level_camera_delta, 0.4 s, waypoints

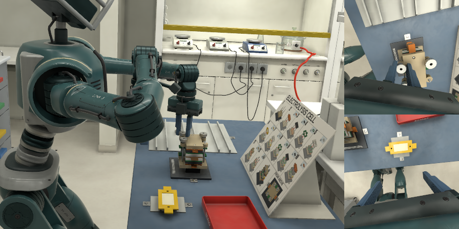R -61 402 1148, -1 100 -1, 16 0 -99, 110. L 65 496 1442, -1 100 1, 93 1 -38, 24. Base. Camera 619, 2 29 96, 100 -5 0

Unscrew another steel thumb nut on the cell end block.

R501500499500500500500 L502500495501391499476 B500500500
